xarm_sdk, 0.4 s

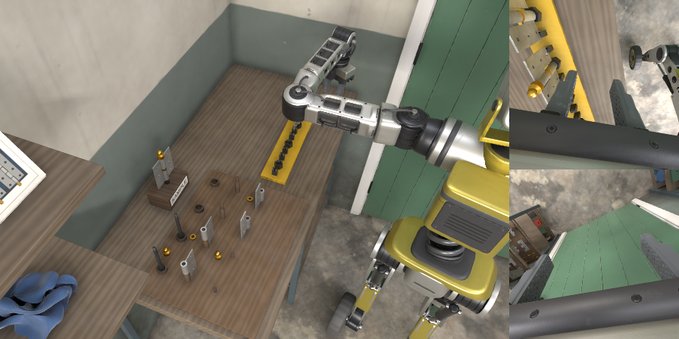R 406 -5 476, 0 0 -100, 0 100 0, 110. L 261 519 201, 0 0 -100, -27 -96 0, 42. Base. Camera -811 129 1082, 54 36 -76, 56 -83 0
right.set_servo_cartesian([405.8, -5.2, 476.2, 179.9, -0.1, 180.0])
right.set_gripper_position(850)
left.set_servo_cartesian([260.6, 519.2, 201.4, -180.0, 0.0, -15.5])
left.set_gripper_position(327)
base.move(0.0, 0.0, 0.0)

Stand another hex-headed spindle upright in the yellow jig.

right.set_servo_cartesian([403.8, -4.1, 477.2, 180.0, 0.0, 180.0])
left.set_servo_cartesian([257.8, 519.8, 201.4, -180.0, -0.2, -15.4])
base.move(-48.7, -3.7, 8.4)
